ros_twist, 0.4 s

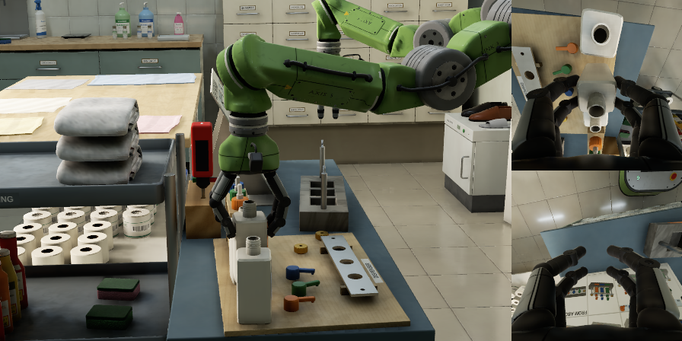R 432 -435 171, 0 0 -100, 0 100 0, 30, tips 18 -23 147, 18 23 147, -18 23 147, -18 -23 147. L 554 350 132, 1 0 -100, 98 21 1, 45, tips 18 30 146, 18 -31 146, -18 -31 146, -18 31 146. Base. Camera 433 1471 519, 9 -96 -26, -100 -9 -1

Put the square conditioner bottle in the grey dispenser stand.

right_twist: {linear: {x: 0.000, y: 0.000, z: 0.000}, angular: {x: 0.00, y: 0.00, z: 0.00}}
right_gripper: {position: 0.030}
right_thumb: {thumb_x: 0.000, thumb_y: 0.000, thumb_z: 0.000}
right_index: {index_x: 0.000, index_y: 0.000, index_z: 0.000}
right_middle: {middle_x: 0.000, middle_y: 0.000, middle_z: 0.000}
right_ring: {ring_x: 0.000, ring_y: 0.000, ring_z: 0.000}
left_twist: {linear: {x: 0.004, y: -0.036, z: 0.193}, angular: {x: 0.00, y: 0.00, z: 0.00}}
left_gripper: {position: 0.031}
left_thumb: {thumb_x: 0.000, thumb_y: 0.000, thumb_z: 0.000}
left_index: {index_x: 0.000, index_y: 0.000, index_z: 0.000}
left_middle: {middle_x: 0.000, middle_y: 0.000, middle_z: 0.000}
left_ring: {ring_x: 0.000, ring_y: 0.000, ring_z: 0.000}
cmd_vel: {linear: {x: 0.000, y: 0.000}, angular: {z: 0.000}}
